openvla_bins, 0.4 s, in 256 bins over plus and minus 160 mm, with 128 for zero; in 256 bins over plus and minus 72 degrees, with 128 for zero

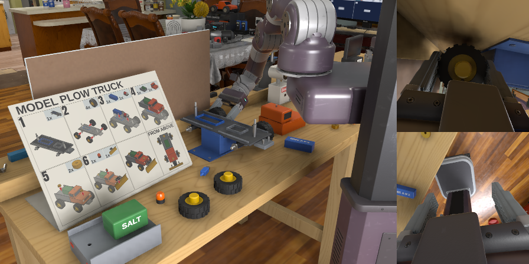R 580 -172 1136, 1 92 40, 100 0 -4, 94. L 71 -50 1302, -60 75 -30, 69 29 -66, 75. Base. Camera 1329, -2 -91 -40

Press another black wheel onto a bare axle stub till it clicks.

127 128 127 128 128 128 255 135 125 135 128 128 128 176 128 128 128
